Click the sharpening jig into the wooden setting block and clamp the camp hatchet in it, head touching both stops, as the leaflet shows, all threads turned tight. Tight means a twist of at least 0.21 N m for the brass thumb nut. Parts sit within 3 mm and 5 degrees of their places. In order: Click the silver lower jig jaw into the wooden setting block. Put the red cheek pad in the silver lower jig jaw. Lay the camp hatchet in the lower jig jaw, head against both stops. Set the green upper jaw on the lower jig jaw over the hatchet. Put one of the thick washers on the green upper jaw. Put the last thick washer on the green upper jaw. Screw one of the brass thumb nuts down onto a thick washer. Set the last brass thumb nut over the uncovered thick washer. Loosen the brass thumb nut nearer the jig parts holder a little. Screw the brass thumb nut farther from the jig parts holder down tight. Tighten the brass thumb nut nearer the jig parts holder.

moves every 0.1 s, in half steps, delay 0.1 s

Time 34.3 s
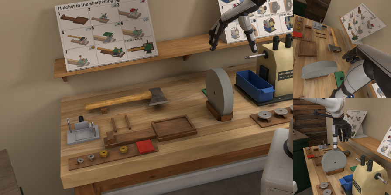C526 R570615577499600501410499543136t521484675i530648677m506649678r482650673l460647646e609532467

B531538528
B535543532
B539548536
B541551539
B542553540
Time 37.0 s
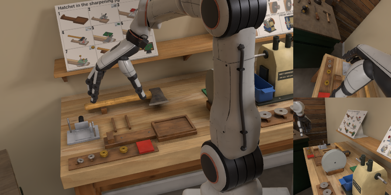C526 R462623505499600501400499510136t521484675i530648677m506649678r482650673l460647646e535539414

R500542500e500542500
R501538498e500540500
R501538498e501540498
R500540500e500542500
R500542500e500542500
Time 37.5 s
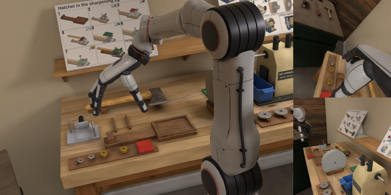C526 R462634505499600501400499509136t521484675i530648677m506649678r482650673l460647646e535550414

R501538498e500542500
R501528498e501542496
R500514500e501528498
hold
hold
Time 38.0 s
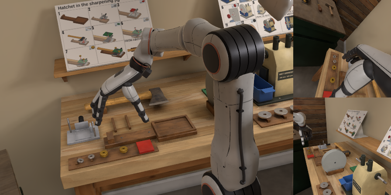C526 R462643505500600501400500509136t521484675i530648677m506649678r482650673l460647646e535560414

hold
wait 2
Ri499500500m500496500
Ri497500500m500472496r500482502l500495503
Ri494500500m501433475r500445491l503462510
Ri493500499m502423442r502415454l509421491
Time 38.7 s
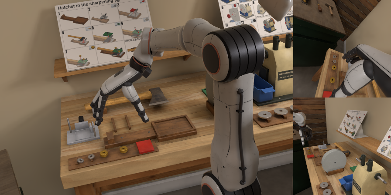C526 R462643505500600501400499509136t521485675i529648677m506639677r482645673l460646646e535560414

Rm503449437r504431429l510417449
R501500498m502482457r502471439l505453434
Rm501497484r501495472l500491456
Rm500500495l499503483
R500500500t500501500i500501500r501500494l501501493
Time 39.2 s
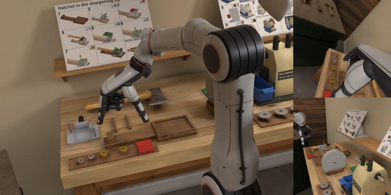C526 R462643505499600501400499510097t521484675i522643678m509562607r485557600l469554592e536560414

R491502510t500506501i500495500m500500499
R476506524t500511501i500490500l501500498
R458512544500502500500t500515501i500488500r500500499
R445516557t500513501i500489500
R437520565500502500500t499512500i499488500
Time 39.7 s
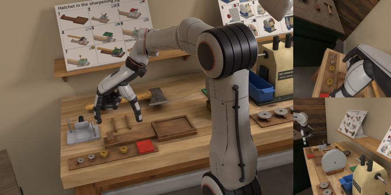C526 R457644510500600500401500510080t522496677i522633678m509562605r486557594l470555585e533560420

R434520566502504501500t499511500i499496500
R433518570t500503500i500496500
R434518568t500503500
R434518568501502502500t501504500i501494500r500500499l500500499
R434518568501504502500t500499500i500501500r499500500l501500500
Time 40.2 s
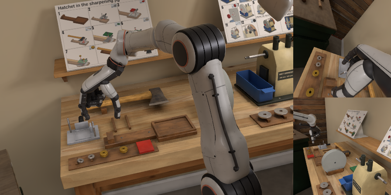C526 R439650529501600499401501512062t521509677i521622678m509562605r486557594l470555585e520566442

R434518568503504503500t500500499i500499500
R434518568503504503500t500501500i500501500
R436518567
R439516563503502503500
R449512552r501500500
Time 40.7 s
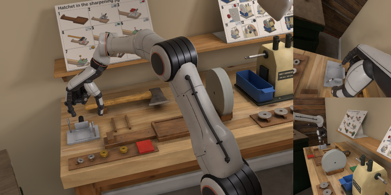C526 R421655547501600498401502514059t522511677i522621678m509562605r485557594l470555585e507579461

R463508539503502503500
R479502521
R494498507
hold
hold
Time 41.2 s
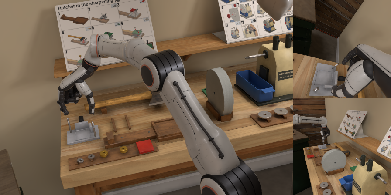C526 R412658556501600499401501515058t522512677i522621678m509562605r486557594l470555585e500589470

R502498501502502501500
hold
R503502497
R509514492
R511526491502500501500
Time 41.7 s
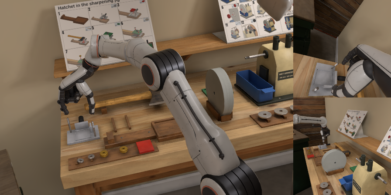C526 R412658556500600500401500516058t522512677i522621678m509562605r486557594l470555585e501588469

R508532494
R503536497
R501540498
R501538498
R501530498
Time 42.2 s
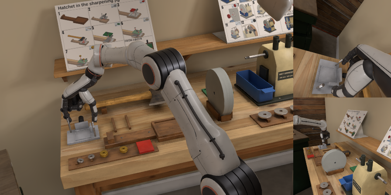C526 R414668556500600500401500516058t522512677i522621678m509562605r486557594l470555585e501587469

R503524497t500503500i500497500
R503512497t500504500i500496500
R501504498t500504500i500496500
Rt500504500i500495500
Rt500504500i500495500
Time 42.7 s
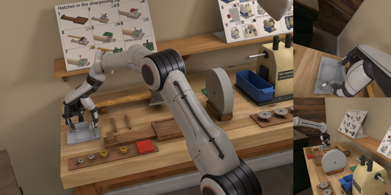C526 R414673556500600500401500516053t522515677i522617678m509562605r486557594l470555585e501588469

Rt500504500i500495500
Rt500499500i499500500
Rt500510499i500490499m500500499r499500498l500500499
Rt501527496i502474496m500500496r500500496l500500497
Rt503541491i505460490m500500495r500500496l501500496
Rt504541491i505460490m500500495r500500496l501501496
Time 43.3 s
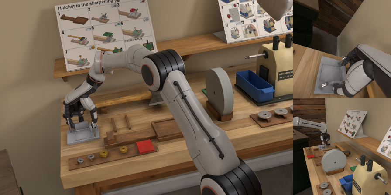C526 R413673556500600500401500516045t521520677i521610678m509562604r486557592l470555583e501588469

Rt504545489i505457488m500500496r500500496l501501496
R503496497m500500496r500500496l501501496
R504494495m500500496r500501496l500501497
Rm500500496r500501496l500501497
R501492496m500500496r499501496l500501497
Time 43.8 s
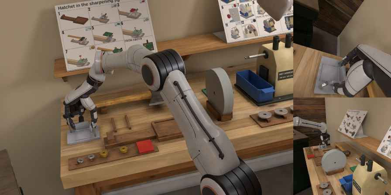C526 R414673555500600500401500516043t521521676i522609678m509562596r486557586l470557577e501588469

Rm500500496r499501496l500501497
R501494498m501501496
Rr500502498l500501498
R501482498t504544489m500502498l500501499
R502462499
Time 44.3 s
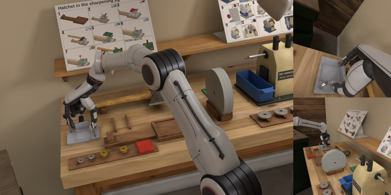C526 R414673555500600500401500516044t521521677i522609678m510563590r486559581l469558573e501588469

R502442499r499502499
R502426499
R507424498
R520430497500498500500
R543444496
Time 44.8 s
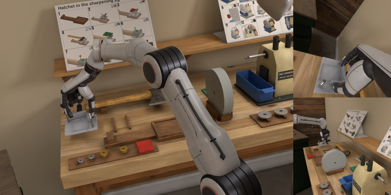C526 R414659555500600501401500516043t522522676i522609678m509564589r485561579l469559572e502585467

R568458495
R590474493
R600488492498498499500
R604494494
R604498494
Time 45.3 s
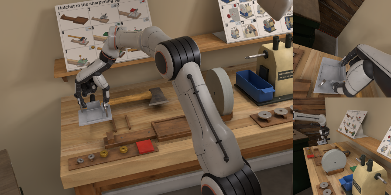C526 R433651554499600502401499515043t522522676i522609678m509564589r485561579l469559572e512577461

R605498492498498499500
R605498492
R605496492497498497500
R604496494497498497500
R602498493
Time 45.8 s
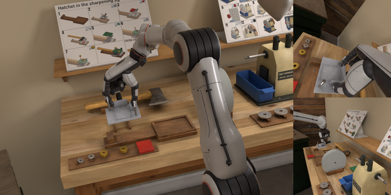C526 R461651553499600502401499514043t522522676i522609678m509564589r485561579l469559572e524571455

R604498494
R604498494499498498500
R605498492
R598502492496498499500
R588510493496498499500
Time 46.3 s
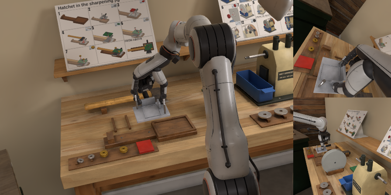C526 R489651551499600502401499513043t522522676i522609678m509564589r485561579l469559572e532568450

R570522496497498497500
R547534495
R526540497
R511540497
R503528497
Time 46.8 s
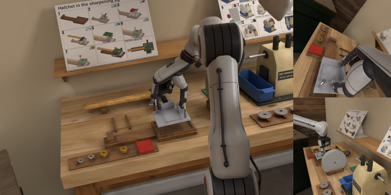C526 R505659551499600501401499512043t522522676i522609678m509564589r485561579l469559572e536568452

R501512498
hold
hold
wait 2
R499496498
hold
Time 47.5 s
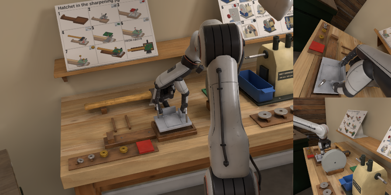C526 R506663551500600501401500512043t522522676i522609678m509564589r485561579l469559572e536569453

R498498499
hold
hold
hold
R502498501491500502500
R505504506482498503500
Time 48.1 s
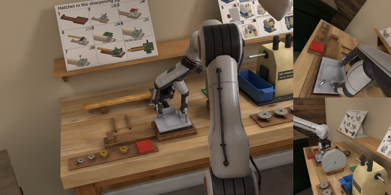C526 R505663551500600501401500512043t522522676i522609678m509564589r485561579l469559572e536569453

R505508506482498503500
R503510503487500500500
R501510498
R499512498
R499512498
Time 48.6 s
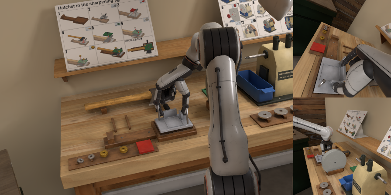C526 R506666551499599489401500511043t522522676i522609678m509564589r485561579l469559572e537574461

R500512500
R501514498
R499516498
R499522498
R499526496
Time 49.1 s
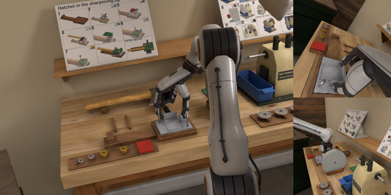C526 R506669552499599489401500511043t522522676i522609678m509564589r485561579l469559572e537574462

R499526496
R501524496
R501516496
R501506496
R501496496
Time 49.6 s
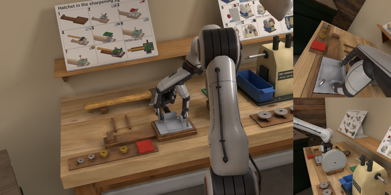C526 R506670552499599489401500511043t522522676i522609678m509564589r485561579l469559572e537574463

R501486498
R501484498
hold
hold
R501486498500500500500t502522497i502478497
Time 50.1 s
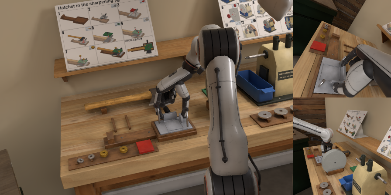C526 R506669551498599489401500511043t522522676i522609678m509564589r485561579l469559572e537574462

R501482498t501500500i500499500
R501466498t500499500i500501500
R501450498t501498500i500501500
R501442498t501498500i500502500
R501438498t500497500i500503500
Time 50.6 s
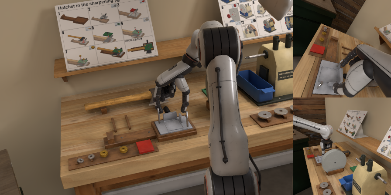C526 R506661551498599489401499511046t521520677i522610678m509564589r485561580l469559572e537573461

R498446499t500492500i500508500m500498506r500497504l501498504
R498460499t500495500i500506500m500497510r501496505l500498504
R499478498i500503500m500497511r500498508l501497508
Rt500501500m500500509r500499505l501499505
Rm500501506r500500504l501500504
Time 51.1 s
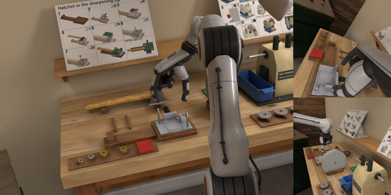C526 R506650551498599489401500511054t522514677i522618678m509561600r486558587l469556579e537572458

Rr500500503l501500502
Rm500500502r500500503l500500502
Rt500497501i500505501r500499502l500499502
Rt499488501i499515501r500499502
Rt500477500i500522500r500499502l501499501
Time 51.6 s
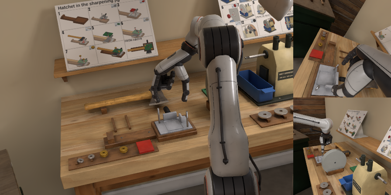C526 R506650551498599489401500511057t521513677i522621679m509562605r486557591l469556583e537572458

Rt500475498i500520498r500500502l501500501
Rt501482497i501515497l501500501
Rt500492498
Ri500504499l500500501
Rt500499500
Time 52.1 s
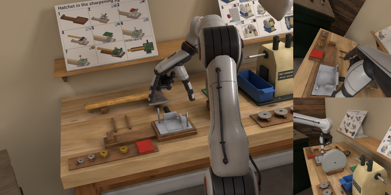C526 R506651551498599489401500511099t521485675i522648676m509562605r486557593l470555584e537572458

hold
R493500489502498501500t500512502i500488502
R479502471502494501500t500517502i500482502
R462506447504490501500t500515501i500485501
R448508428504486499500t500510500i500489500
R441510418506484500500t500510500i500489500
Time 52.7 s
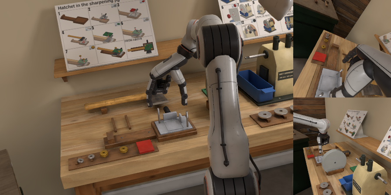C526 R501652544498600491400499505073t521501677i522630678m509562605r486557594l470555585e536569454

R438512415506484502500t500512500i500489500
R438522415506482502500t500511500i500489500
R442536420506482502500t500509499i500489493
R450554429504482501500t500508497i500489487
R461568442503482503500t500509492i500495492
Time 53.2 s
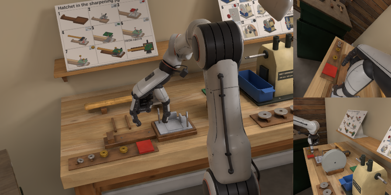C526 R484659522500600497401499489047t522517676i522610674m509562605r486557594l470555585e532563437

R471568458503486503500t501508493i500498499
R479554471503490503500t500513502i501488499m500500497r500501497l501501497
R489532482501494502500t500495506i500499497m500500501r500501500l501500500
R496514493t500496499m500500501r500500501
Rt500501492i499504501
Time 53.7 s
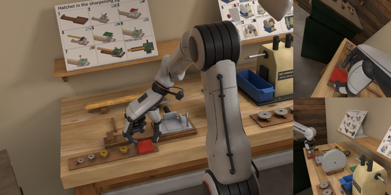C526 R478673513499600500402499479035t522526675i522602666m509562605r486557593l470555584e530563436

Rt500517491i501489498m500500497r500500497l500501498
Rt499499496i500501500m499500500r499500500l500501500
Rt500499500i501499499m500500499r499500500l500500499
R501502498t501504499i501495498m500500497r500501497l500500497
R499516498501498498500t500497498i500504500m500500501r500500501l500499501
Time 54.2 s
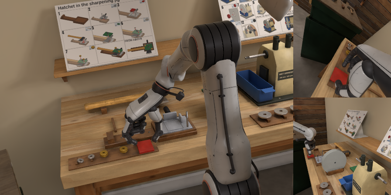C526 R478673513498600499402498479031t522529667i522602666m509562604r485557593l470556584e530563437

R499528496i499507501
R499530496r500500503l500500502
R501526498l501500501
R501524498502500501500
R501522498t501503495i501497495
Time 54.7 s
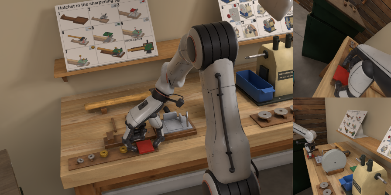C526 R478680513499600500402499478036t522527664i522606666m508562605r486557594l470555585e530564439

R501524496t501505490i501495491
R501522498t501506492
R499516498t501502499i500500501
Rt499502504i500496503m500500498r500500498l500501498
R501510498t500506504i501493502m501499495r500500496l501500496
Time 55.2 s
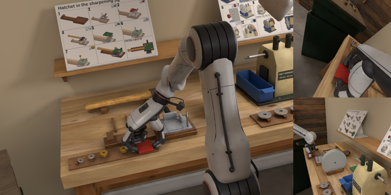C526 R478682513499600500402499478030t523531657i523603658m508562605r486557594l470555585e529564441

R501514498t500510501i501490499r500500496l501501496
Rm500500495r500500496l501501496
Rt500511497i501489496m500500495r500500496l501501496
Ri502490496r500501496
Rm500500496r500501496l500501497
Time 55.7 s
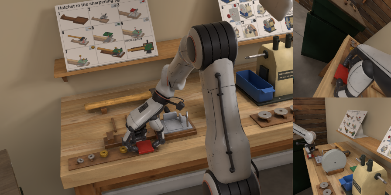C526 R478682513499600501402499478029t523531658i523602659m509561597r486557587l470557578e529564440

R501512498m500500496r500501496l500501497
R501508498
R501502498m500501496r500501496l500501497
R501496498
R501490498
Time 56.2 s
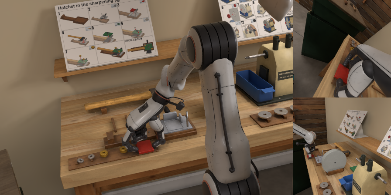C526 R478682513500600500402500478029t523531658i523602658m509562591r486559582l469558574e529564440

R501474498m500502498r499502498l500501499
R500458500
R500436500t501510496i501490496r499502499
R502422501
R513416512i501491497
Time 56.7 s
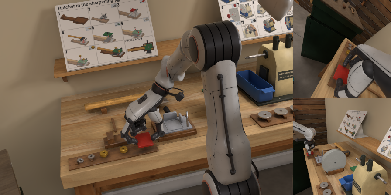C526 R478671513499600501402499478029t523532658i523600658m509564589r486561580l469560572e530563436

R527422527t501510497
R549446546
R569468562
R577488569
R579494572498502499500
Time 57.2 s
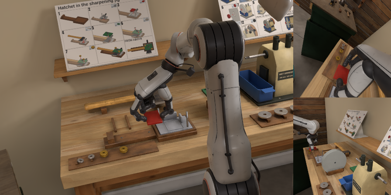C526 R491656524498600501403499478029t523532657i523600658m509564589r486561580l469560572e533563437

R576500569
R567506562
R546520541
R521532519
R507524504
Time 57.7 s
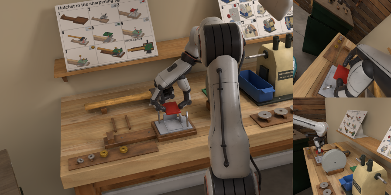C526 R507658539498600499402498479029t523532657i523600658m509564589r486561580l469560572e536568452

hold
R501500498
hold
hold
hold
R498514499
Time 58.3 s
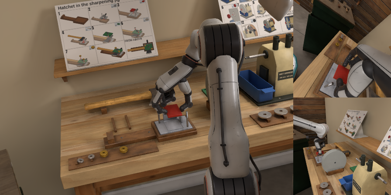C526 R508661540499600500402499479029t523532657i523600658m509564589r486561580l469560572e536569453

R496532499
R494548498
R496552501
R498546499
R499530498
